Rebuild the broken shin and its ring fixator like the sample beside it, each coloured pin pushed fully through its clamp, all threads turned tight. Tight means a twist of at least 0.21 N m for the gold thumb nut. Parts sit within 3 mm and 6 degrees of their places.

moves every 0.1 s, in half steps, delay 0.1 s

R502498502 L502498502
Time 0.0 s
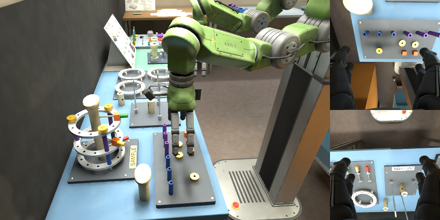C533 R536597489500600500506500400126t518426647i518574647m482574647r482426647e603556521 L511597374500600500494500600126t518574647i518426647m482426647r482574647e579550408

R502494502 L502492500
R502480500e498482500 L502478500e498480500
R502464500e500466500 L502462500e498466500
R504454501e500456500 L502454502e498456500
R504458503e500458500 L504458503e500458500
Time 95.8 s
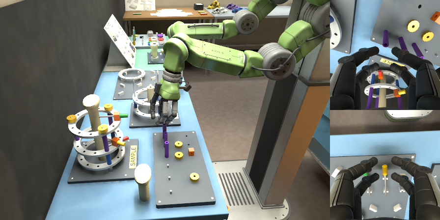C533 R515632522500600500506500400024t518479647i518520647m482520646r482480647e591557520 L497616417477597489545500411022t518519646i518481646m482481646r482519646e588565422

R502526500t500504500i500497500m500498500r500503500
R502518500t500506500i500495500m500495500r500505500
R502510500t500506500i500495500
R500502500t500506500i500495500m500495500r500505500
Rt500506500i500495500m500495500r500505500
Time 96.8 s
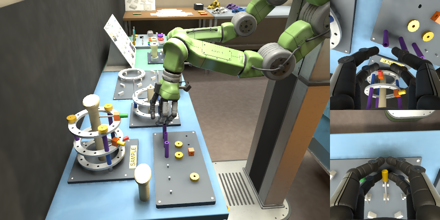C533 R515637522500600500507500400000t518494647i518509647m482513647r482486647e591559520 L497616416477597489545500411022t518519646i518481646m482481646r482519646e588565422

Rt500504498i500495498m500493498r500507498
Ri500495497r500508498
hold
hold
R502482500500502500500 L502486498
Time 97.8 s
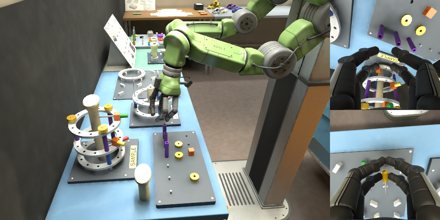C533 R512623520499600500502500400000t518495647i518508646m482513647r482488647e589553520 L498608409476597489545501411022t518519646i518481646m482481646r482519646e588563421

R458408455500510500500 L507488402
R459412449500510500500 L507498403
R462416442500510500500e451472488 L509518414e491500492
R468418435498510500500e450478484 L508532430e492508486
R474426426498510500500e451478480 L506538458e497512493
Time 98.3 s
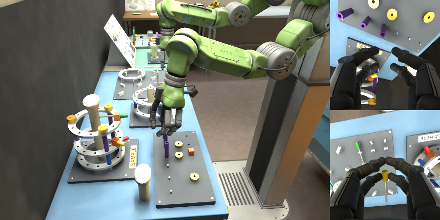C533 R501600506498600501493501400000t518495646i518508646m482513647r482488647e577547518 L499608385477597489545501411022t518519646i518481646m482481646r482519646e585563417

R479434419500512500500 L503530484e500512498
R485444409500512502500e459480470 L502518500e502504500
R494458403500512502500e466482467 Le502502500
R506474397498512500500i500497499e478482465
R519486394498512500500e485482464
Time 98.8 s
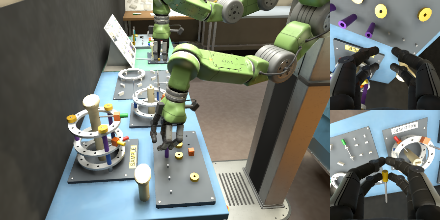C533 R497586483498600501483501401000t518495646i518508646m482513647r482488647e568541510 L499614382477597489545500411022t518519646i518481646m482481646r482519646e585565417

R530494396498512502500e494492466
R542498400500512502500e504502468
R555500407500512502500e512502472
R564502413498512502500e517500475
R573508420498512500500e522500480
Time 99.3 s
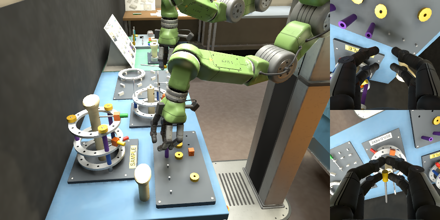C533 R507585457497600502472501404000t518495646i518508646m482513647r482488647e569540502 L499614382477597489545500411022t518519646i518481646m482481646r482519646e585564417

R578516425498512500500
R578534436498512500500
R572552445498512500500
R562574463500512500500
R550588483500512502500
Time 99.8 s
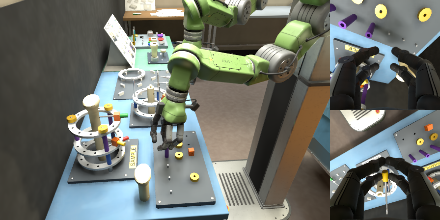C533 R526594439497600502462500408000t518495646i518508646m482513647r482488647e576543499 L499614382477597489545500411022t518519646i518481646m482481646r482519646e585564417

R536596501498512502500
R522592512498512500500
R502564519t500502499
R488532518
R488510510498502502500
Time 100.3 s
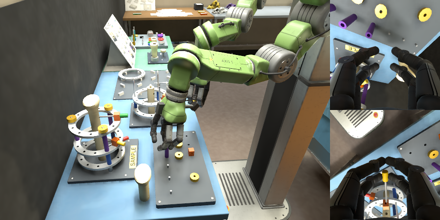C533 R532614440497600502454500411000t518495646i518508646m482513647r482488647e578551502 L499614382477597489545500411022t518519646i518481646m482481646r482519646e585564417

hold
hold
hold
hold
hold
L504498503
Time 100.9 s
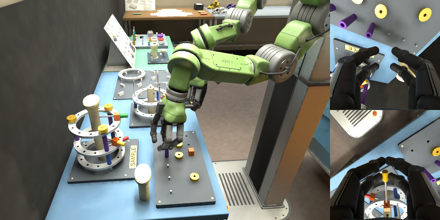C533 R530615441496600502453500412000t518495646i518508646m482513647r482488647e579551502 L500614382477597489545500411022t518519646i518481646m482481646r482519646e585564417

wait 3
R497496504500498498500
R491496506
R486496509
R486498511
R481498513
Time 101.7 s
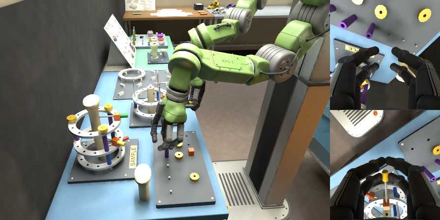C533 R528615442497600502454500411000t518495646i518508646m482513647r482488647e577551502 L500614382477597489545500411022t518519646i518481646m482481646r482519646e586564417

R477498514
R468498518
R461500523
R463500523
R470498519
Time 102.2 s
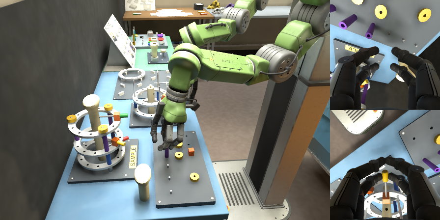C533 R520615446497600502454500411000t518495646i518508646m482513647r482488647e574551502 L500614382477597489545500411022t518519646i518481646m482481646r482519646e586564417

R475498515t500503499
R477498516
R475498515
R472500517
R477498514
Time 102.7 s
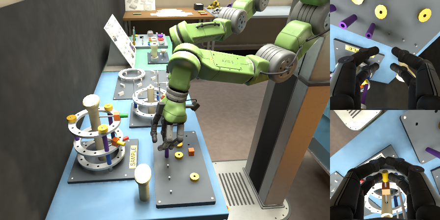C533 R513615450497600502454500411000t518495646i518508646m482513647r482488647e571551501 L500614382477597489545500411022t518519646i518481646m482481646r482519646e586564417

R484498509
R495498505
R499498504
hold
hold
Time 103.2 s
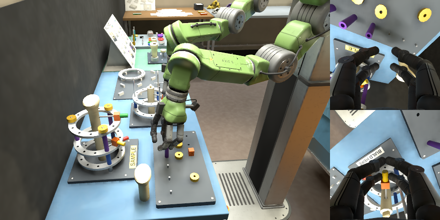C533 R509615452497600502454500411000t518495646i518508646m482513647r482488647e570550501 L500614382477597489545500411022t518519646i518481646m482481646r482519646e586564417

Rt500502499r500506498
R502498502t500498500i500501499m500497499r500503499
Rt500490500i500508500m500503499r500497499
Rt500486501i500512501m500507500r500493500
R502498500t500487500i500511501m500507500r500493500
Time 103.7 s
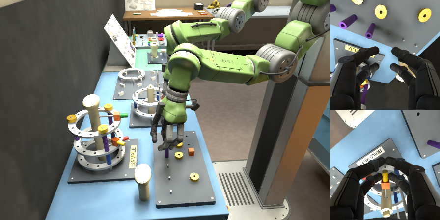C533 R509615452497600502454500411006t518489646i518511646m482514646r482486646e570550501 L500614382477597489545500411022t518519646i518481646m482481646r482519646e586564417

hold
Rt500498500
R502498502
R506492501t500495500i500505500m500505500r500495500 L500498508
R513478496t500489500i500511500m500511500r500489500 L500496522
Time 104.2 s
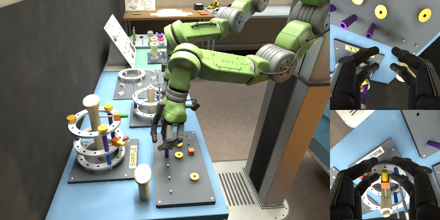C533 R510614451497600502454500411026t518479647i518521647m482521647r482479647e570550501 L500614382477597489545501411022t518519646i518481646m482481646r482519646e586564417

R519454496t500485500i500516500m500516500r500484500 L499492547
R516424503500498500500t500483500i500518500m500518500r500482500e507482503 L498488575
R504404521t500482500i500519500m500519500r500481500 L498482595e509504516
R489406547502500502500t500482500i500519500m500519500r500481500 L498478606
R474424570t500482500i500519500m500519500r500481500 L494486605
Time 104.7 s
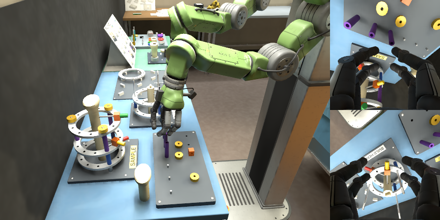C533 R511596455496600502455500411076t518453647i518546647m482546647r482454647e572545503 L499611401477596488545500411022t518519646i518481646m482481646r482519646e588565420

R460444590502500500500t500482500i500519500m500519500r500481500 L493504598
R452466599502498500500t500482499i500519499m500519499r500481499 L495524577
R448482602t500485499i500518498m500518498r500482498 L498532540
R448492602504500503500t500485497i500518495m500518495r500482495 L502528513
R448496600t500483493i500518492m500518492r500482492 L502514500
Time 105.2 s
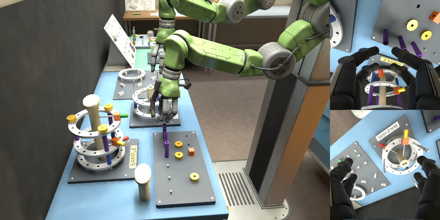C533 R498587479495600502455500411126t518427646i518574646m482574645r482426645e570543510 L497616417477597488545500411022t518519646i518481646m482481646r482519646e588565422

R450500600t500484491i500518489m500518489r500482489
R448500602502500502500t500483489i500516490m500516490r500484490
R448500602t500488491
R446498601503500505500t500494495
R446498601
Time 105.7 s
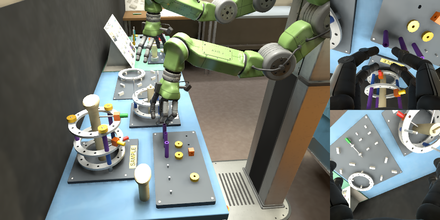C533 R484587505493600503455500411126t518405632i518594634m482595634r482406634e562543515 L497616417477597489545500411022t518519646i518481646m482481646r482519646e588565422

R448498602i500501499
R448498600502500502500e452504529 Le498498500
R448498600503498505500
R446500600
R446504600
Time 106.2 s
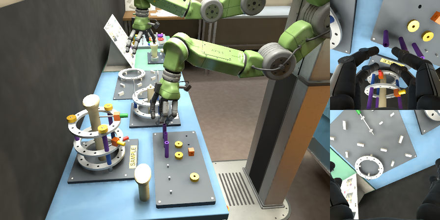C533 R470587531492600504456500410126t518405632i518595633m482595633r482405633e550543523 L497616417477597489545500411022t518519646i518481646m482481646r482519646e588565422

R448516598501500504500
R449532594
R455552585503500505500
R462572572
R471588555503500505500
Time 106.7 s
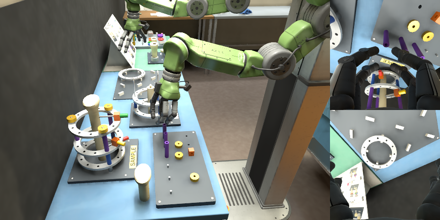C533 R457598554491599504456500410126t518405632i518595633m482595633r482405633e538542534 L497616417477597489545500411022t518519646i518481646m482481646r482519646e589565422

R478600541 L502500498
R485606526503500505500
R491608515503500505500
R497596506503500505500
R500572498
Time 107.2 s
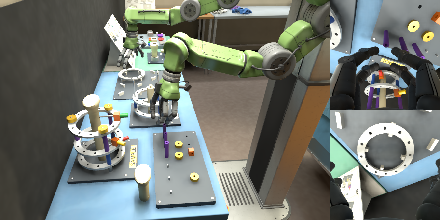C533 R453624562489599505456500410126t518405632i518595633m482595633r482405633e533545538 L497616417477597489545500411022t518519646i518481646m482481646r482519646e589565422

R501542496
R501518496
R503504496
hold
hold
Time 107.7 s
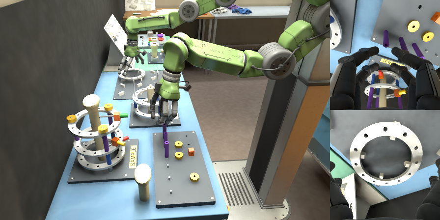C533 R453630562488599506456500410126t518405632i518595633m482595633r482405633e532546538 L497616417477597489545500411022t518519646i518481646m482481646r482519646e589565422

hold
hold
R503498496 L503500496
hold
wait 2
L500512498
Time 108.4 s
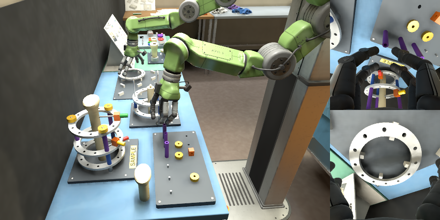C533 R453630561488599506456500410126t518405632i518595633m482595633r482405633e532546537 L497616416477597489545500411022t518519646i518481646m482481646r482519646e589565422

L500524498
L500530498
L500526498t500498500i500502500m500502500r500498500
L502520498t500496500i500504500m500504500r500496500
L502510498t500496500
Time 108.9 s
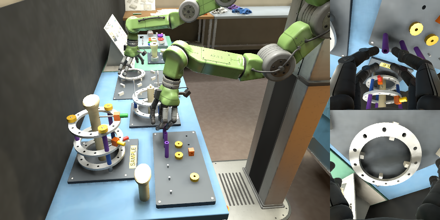C533 R452630561488599506456500410126t518405632i518595633m482595633r482405633e532546537 L497623416477597489545500411019t518518646i518482646m482482646r482518646e589566422

Lt500496500i500504500m500504500r500496500
Lt500496500i500504500m500504500r500496500
L502500500t500496500i500504500m500504500r500496500
Lt500496500i500504500m500504500r500495500
Lt500501500i500499500m500504500r500495500
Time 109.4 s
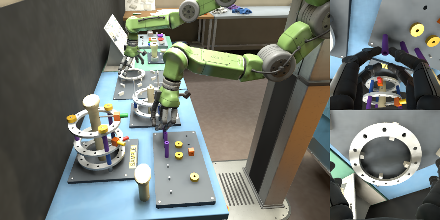C533 R453630561488599506456500410126t518405632i518595633m482595633r482405633e532546537 L497623416477597489545500411010t518513647i518486647m482488646r482512646e589566422

Li500499500m500504500r500495500
Lm500504500r500495500
Lm500504500r500495500
Lm500504500
L502498498t500497499i500504498m500503498r500497498
Lt500492497i500512495m500511495r500489494
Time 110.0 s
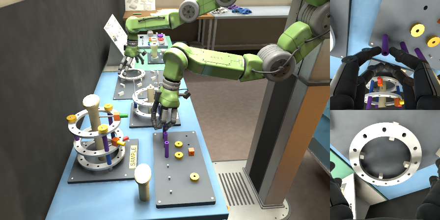C533 R453630561488599506456500410126t518405632i518595633m482595633r482405633e532546537 L497623416477597489545500411013t518514647i518486647m482492647r482506647e589566422

Lt500495500i500505500m500504500r500498500
Lt500497499i500504499m500506498r500494498
Lt500492496i500512495m500513494r500487494
Lt500487493i500520490m500520489r500479488
Li500519491
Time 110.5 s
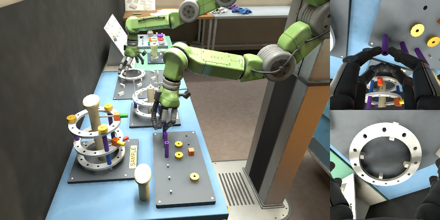C533 R453630561488599506456500410126t518405632i518595633m482595633r482405633e532546537 L497623416477597489545500411008t518512646i518488646m482494646r482505647e589566422

hold
Lt500488495
L502496498
L502482498
L502464500500502500500
L502434502500506500500
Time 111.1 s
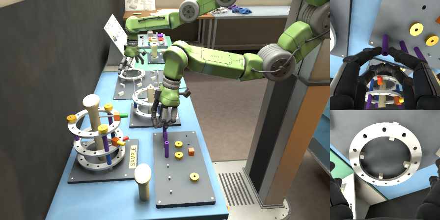C533 R452630561488599506456500410126t518405632i518595633m482595633r482405633e532546537 L497620416477597489545500411008t518512646i518488646m482494646r482505646e589566422

L501408506500510500500
L500394512500512500500
L500392522500512500500
L499394536500514498500
L496400550500514498500
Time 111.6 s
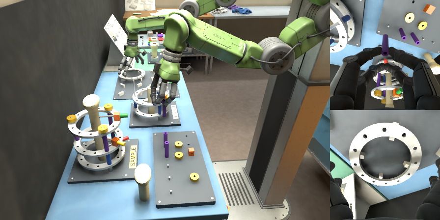C533 R453630561488599506456500410126t518405632i518595633m482595633r482405633e532546537 L497595421475596491535500406007t518512646i518488646m482494646r482505646e585559423

L493412566502514498500
L491424580502514500500
L491440590502514500500e462470525
L491452598502514500500e462474529
L490466604502514498500e461478533
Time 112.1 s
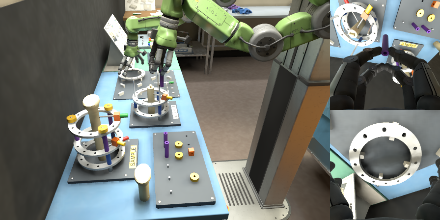C533 R453630561488599506456500410126t518405632i518595633m482595633r482405633e532546537 L494577442474597495523501403007t518512646i518488646m482494646r482505646e577550428

L490476606500514498500
L489484608502514500500
L492488606502514500500
L492500602502514500500
L492514592502512500500
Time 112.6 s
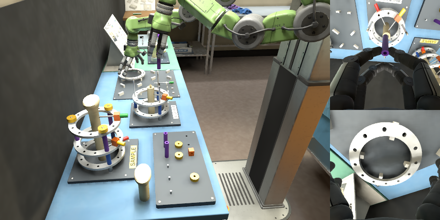C533 R452630561488599506456500410126t518405632i518595633m482595633r482405633e532546537 L490573471475597498511501401007t518512646i518488646m482494646r482505646e568545439

L495528558502508500500
L500534522
L502524500502502502500
L503508494502502502500
hold
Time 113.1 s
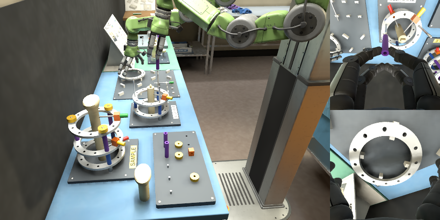C533 R452630561488599506456500410126t518405632i518595633m482595633r482405633e532546537 L489579478474597499507501400007t518512646i518488646m482494646r482505646e567547442

hold
hold
L500502498500500498500
L500506498
R503496496 L503510496
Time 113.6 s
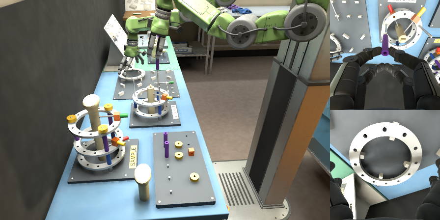C533 R452630562488599506456500410126t518405632i518595633m482595633r482405633e532546537 L489580479475597500507502400007t518512646i518488646m482494646r482505646e567547442

L503510496
L505508497
L502506498
L502504498
hold
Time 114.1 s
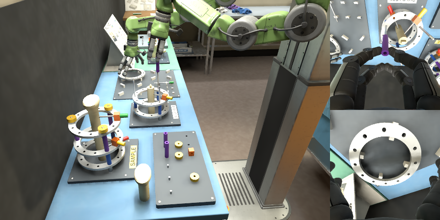C533 R453630561488599506456500410126t518405632i518595633m482595633r482405633e532546537 L489582478475597500507502400007t518512646i518488646m482494646r482505646e567548441

hold
hold
hold
L505498497
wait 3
L502510498
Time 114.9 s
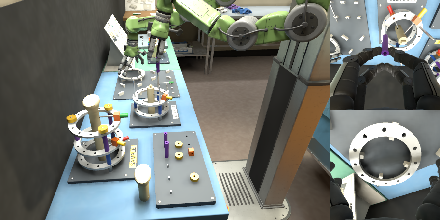C533 R452630561488599506456500410126t518405632i518595633m482595633r482405633e532546537 L489582478475597500507502400007t518512646i518488646m482494646r482505646e567548441

L503524496
L503542496
L502556498
L502562498
L502558498
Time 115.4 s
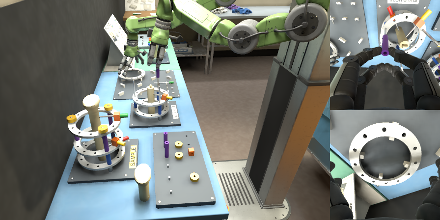C533 R452630561488599506456500410126t518405632i518595633m482595633r482405633e532546537 L489592478475597500507501400007t518512646i518488646m482494646r482505646e569553440

L502544498
L502530498
L502522498
L502518498
hold
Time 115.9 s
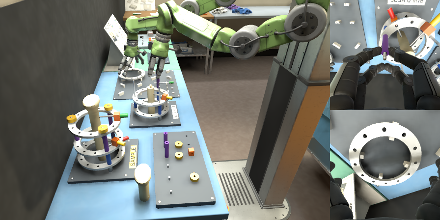C533 R452630561488599506456500410126t518405632i518595633m482595633r482405633e532546537 L489602478475597500507501400007t518512646i518488646m482494646r482505646e570556439

hold
L502498498
hold
Lt500491496i500514494m500515493r500485493
Lt500497499i500505498m500505498r500495498
L503496496t500501500i500499500m500499500r500501500
Lt500501500i500499500m500499500r500501500
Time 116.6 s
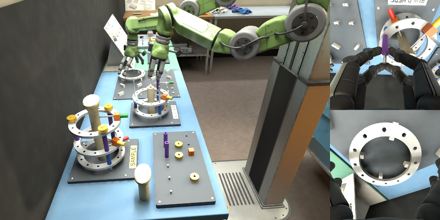C533 R452630561488599506456500410126t518405632i518595633m482595633r482405633e532546537 L489602478475597500507502400010t518513646i518487646m482493647r482506647e570556439

Lt500502500i500498500m500498500r500502500
Lt500502500i500498500m500498500
Lt500506500i500495500m500493500r500507500
L502498498i500494500m500489500r500511500
L502484498t500503500i500496500r500511500
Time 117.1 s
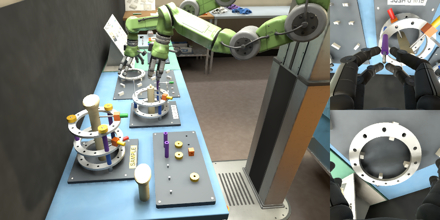C533 R452630561488599506456500410126t518405632i518595633m482595633r482405633e532546537 L489602478475597500507502400020t518518646i518482646m482487647r482512647e570556439

L502466498t500501500
L505442487500498500500
L506424471500494500500e493482497
L508434438500490500500
L512462407500488500500
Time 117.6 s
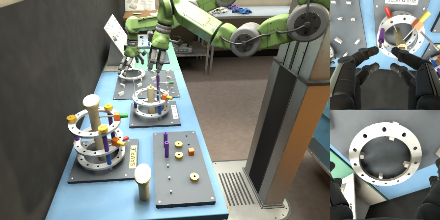C533 R452630561488599506456500410126t518405632i518595633m482595633r482405633e532546537 L490588472474597499511502401023t518519646i518480646m482481647r482519647e570553438

L516488387498486500500
L515498383498486500500
L515504383498484500500
L514508385498484500500
L514510387498486500500
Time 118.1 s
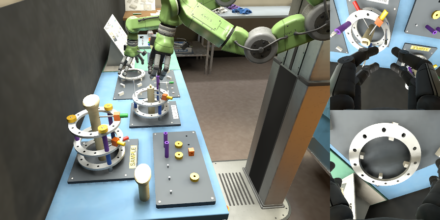C533 R453630561488599506456500410126t518405632i518595633m482595633r482405633e532546537 L493588443475597495523501403023t518519646i518480646m482481647r482519647e579555427

L514512387498486500500
L516520387498484500500e523518478
Re498502500 L516530389498484500500e518524481
L514548397498486500500
L510562408498486502500
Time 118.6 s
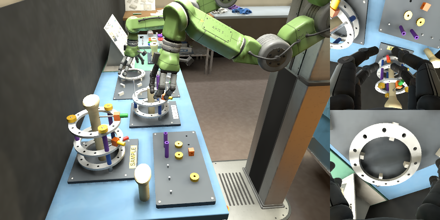C533 R453630561488599506456500410126t518405632i518595633m482595633r482405633e532546537 L497595415476597492535501406023t518519646i518480646m482481647r482519647e585559422

L509582431498484502500
L507592453498486502500
L505582476498490502500
L502560492498494502500
L502532498
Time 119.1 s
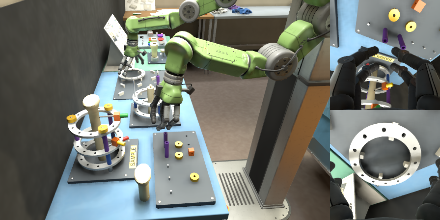C533 R453630561488599506456500410126t518405632i518595633m482595633r482405633e532546537 L498614404477597489545500411023t518519646i518480646m482481647r482519647e589565421

hold
hold
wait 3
L502500500
L502500502
hold
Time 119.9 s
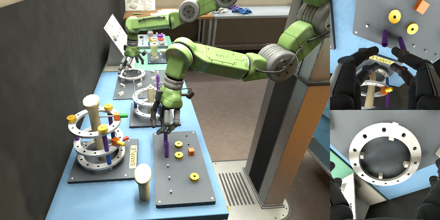C533 R453630561488599506456500410126t518405632i518595633m482595633r482405633e532546537 L498616404476596488545500411023t518519646i518480646m482481647r482519647e589566421

hold
hold
Re496484501 L500512498e496490499
L500524498500500498500e494492499
L500532498
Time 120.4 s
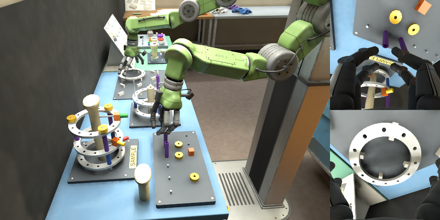C533 R452630561488599506456500410126t518405632i518595633m482595633r482405633e531544538 L498618404477597488545500411023t518519646i518480646m482481647r482519647e589564421

L502530498t500498500i500502500m500503500r500497500
L502520498t500496500i500505500m500505500r500495500
L502508500t500496500m500505500r500495500
L502502500t500496500i500505500m500505500r500495500
Lt500496500i500505500m500505500r500494500
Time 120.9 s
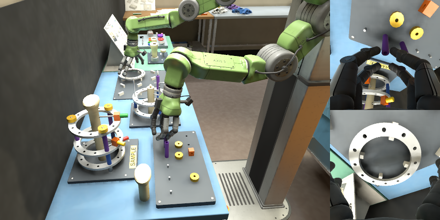C533 R452630561488599506456500410126t518405632i518595633m482595633r482405633e531545537 L498623404477597488545500411014t518515646i518485646m482486647r482515647e589566421

Lt500496500i500505500m500505500r500495500
Lt500496500i500505500m500505500r500494500
Lt500501500i500499500m500505500r500494500
Lm500505500r500494500
Lt500496499i500506498m500504498r500496498
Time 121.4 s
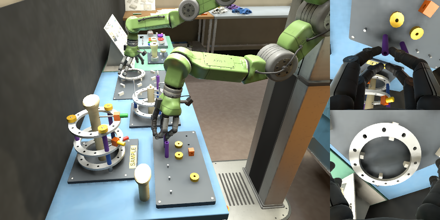C533 R453630561488599506456500410126t518405632i518595633m482595633r482405633e531545537 L498623404477597488545500411012t518514647i518486647m482492647r482507647e589566421

Lt500490497i500514495m500510495r500490495
Lt500486494i500521491m500517490r500484490
Lt500485493i500522490m500518490r500482490
hold
L502496498
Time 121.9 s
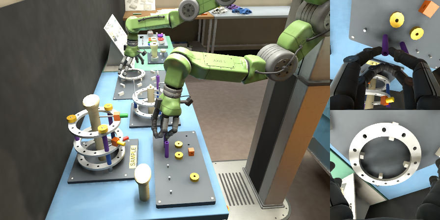C533 R453630561488599506456500410126t518405632i518595633m482595633r482405633e531545537 L498623404477597488545500411007t518512646i518488647m482494645r482505645e589566421

L502484498
L502466502
L499440516500506500500
L498420532500514500500
L495412548500518500500
